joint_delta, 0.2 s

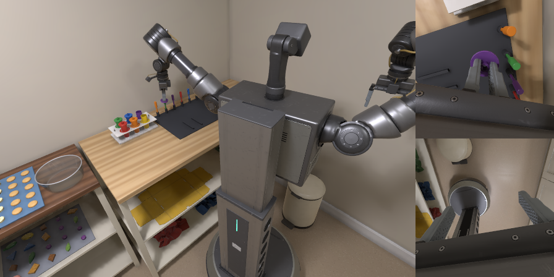R joints -31 140 54 119 -75 40 160, 427 -310 271, 0 0 -100, 0 -100 0, 110. L joints 11 131 -59 95 -48 32 43, 161 762 149, -8 7 -99, 63 77 0, 15. Torso joints 686. Base. Camera -635 -289 754, 60 54 -59, 63 -77 -7

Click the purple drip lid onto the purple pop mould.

L526520422462509520434490 B500500500
